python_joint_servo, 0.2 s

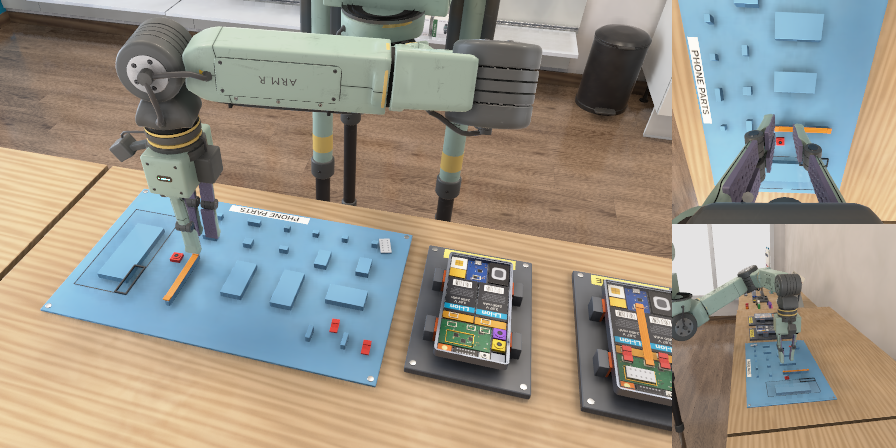R joints -38 111 77 113 66 93 10, 614 -166 929, 0 0 -100, 100 4 0, 23. Torso joints 587. Camera 1108 159 1433, -73 -20 -66, -26 97 0
arm.servo_j([-0.660, 1.931, 1.343, 1.974, 1.147, 1.631, 0.167])
arm.gripper.move(0.023)
torso.move(0.587)

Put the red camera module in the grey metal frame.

arm.servo_j([-0.553, 1.895, 1.359, 1.951, 1.188, 1.635, 0.091])
